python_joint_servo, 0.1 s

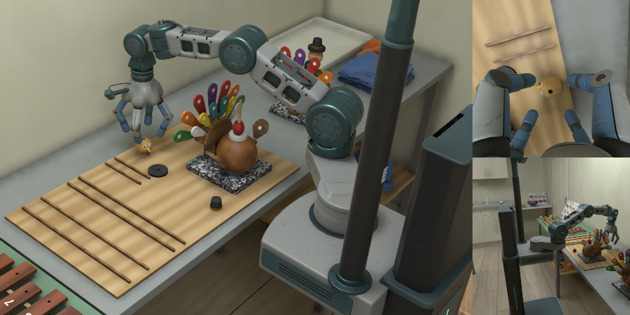R joints 42 -56 58 49 1 73 73, 693 17 84, 0 0 -100, 51 -86 0, 75, tips 0 -47 157, 47 0 157, 0 47 157, -47 0 157. Torso joints 577. Base. Camera -515 1151 1114, 51 -66 -56, -76 -64 6
arm.servo_j([0.730, -0.978, 1.012, 0.861, 0.009, 1.268, 1.276])
arm.gripper.move(0.075)
arm.move_thumb(0.000, -0.047, 0.157)
arm.move_index(0.047, 0.000, 0.157)
arm.move_middle(0.000, 0.047, 0.157)
arm.move_ring(-0.047, 0.000, 0.157)
torso.move(0.577)
base.move(0.000, 0.000, 0.000)

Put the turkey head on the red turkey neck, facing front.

arm.servo_j([0.733, -0.980, 1.021, 0.866, 0.007, 1.254, 1.278])
arm.gripper.move(0.067)
arm.move_thumb(0.000, -0.043, 0.157)
arm.move_index(0.042, 0.000, 0.157)
arm.move_middle(0.000, 0.042, 0.157)
arm.move_ring(-0.042, 0.000, 0.157)
